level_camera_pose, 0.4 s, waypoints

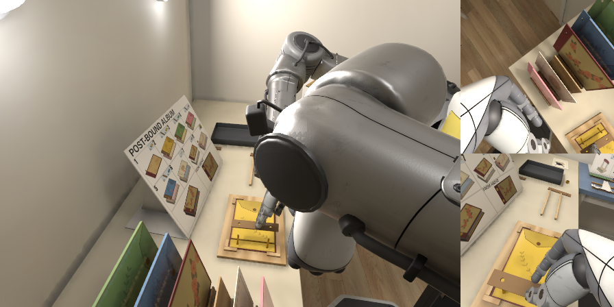R 95 510 518, -37 92 -13, 20 22 95, 2, tips 16 37 134, 17 63 135, 7 48 70, -11 46 62. L 103 287 283, 9 65 76, 7 -76 64, 10, tips 15 -31 134, 17 -69 135, 7 -47 80, -11 -43 71. Base. Camera 1411, 2 52 86, 100 -4 0
R524627379463592487520522595002t500500500i500500500m500500500r500500500 L526572321509565576507424564010t500500500i500500500m500500500r500500500 B500500500

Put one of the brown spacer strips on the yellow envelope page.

R523627379462591485520523595000t500505499i500498500m500500501r500499502 L526572321509565576507424564011i500499500
